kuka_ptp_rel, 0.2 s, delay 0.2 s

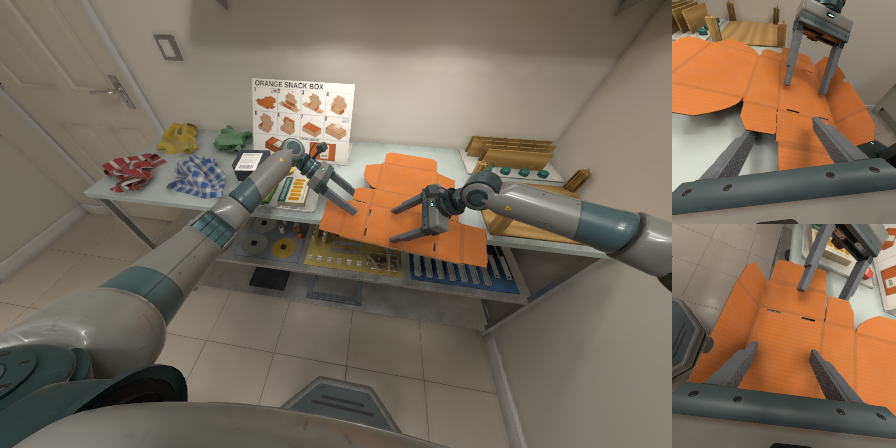R joints 75 45 -87 108 -97 49 -34, 626 -88 870, 21 57 -79, 97 0 25, 92. L joints 54 22 -40 67 -82 85 -55, 697 50 879, -12 -82 -57, -98 0 21, 100. Torso joints 674. Base. Head 10 48. Camera 134 14 1397, 66 12 -75, 18 -98 0

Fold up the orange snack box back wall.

L: PTP_REL {A1 -0.06, A2 -0.19, A3 -0.12, A4 0.19, A5 -0.14, A6 -0.23, A7 0.24}
